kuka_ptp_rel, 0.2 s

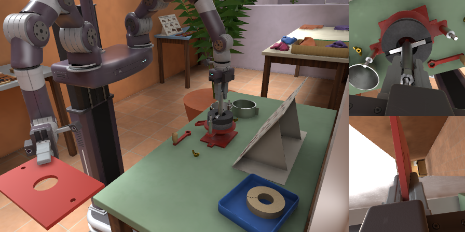R joints 77 32 75 73 -39 -90 90, 296 -584 268, 79 -61 1, 0 -1 -100, 12. L joints -10 48 12 88 0 31 -27, 501 110 202, 0 0 -100, -60 -80 0, 21. Torso joints 840. Base. Camera 803 -874 622, -43 79 -44, 89 46 -4

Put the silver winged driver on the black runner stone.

R: GRIP(0.3)
L: PTP_REL {A1 0.03, A2 0.15, A3 0.02, A4 -0.10, A5 0.07, A6 0.01, A7 -0.13}
L: GRIP(41.5)
